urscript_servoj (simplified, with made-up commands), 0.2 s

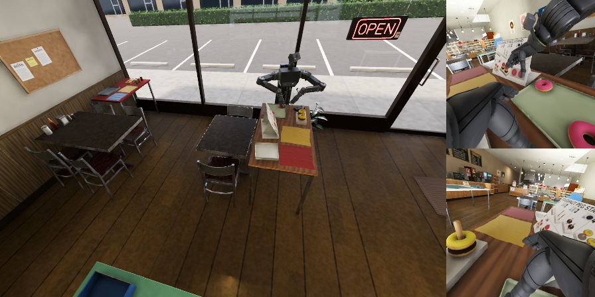R joints 103 54 -117 113 40 -44 116, 583 -165 166, 24 48 -85, 94 -34 7, 81, tips 13 -19 99, 18 96 101, 4 98 101, -10 98 97, -24 95 80. L joints 70 38 -79 114 69 -45 51, 454 -40 153, -26 -47 -85, -82 57 -7, 81, tips 13 19 99, 17 -97 101, 4 -98 100, -10 -98 97, -23 -95 81. Torso joints 696. Base. Camera 2729 -892 1401, -75 -4 -67, 1 100 -6
right: servoj([1.8043, 0.9430, -2.0365, 1.9773, 0.6918, -0.7645, 2.0332])
right: rq_move(0)
right: set_thumb([0.013, -0.019, 0.099])
right: set_index([0.018, 0.096, 0.101])
right: set_middle([0.004, 0.098, 0.101])
right: set_ring([-0.010, 0.098, 0.097])
right: set_little([-0.024, 0.095, 0.080])
left: servoj([1.2166, 0.6666, -1.3712, 1.9942, 1.1991, -0.7811, 0.8874])
left: rq_move(0)
left: set_thumb([0.013, 0.019, 0.099])
left: set_index([0.017, -0.097, 0.101])
left: set_middle([0.004, -0.098, 0.100])
left: set_ring([-0.010, -0.098, 0.097])
left: set_little([-0.023, -0.095, 0.081])
set_torso([0.696])
set_base([0.000, 0.000, 0.0000])

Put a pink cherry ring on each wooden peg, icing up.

right: servoj([1.7632, 1.0768, -2.0820, 2.0901, 0.5360, -0.7940, 2.1275])
right: set_index([0.017, 0.099, 0.098])
right: set_little([-0.023, 0.095, 0.080])
left: servoj([1.1531, 0.5760, -1.4131, 2.0694, 1.0357, -0.7943, 1.0024])
left: set_index([0.018, -0.100, 0.099])
left: set_ring([-0.010, -0.098, 0.098])
set_base([0.000, 0.000, 0.0005])
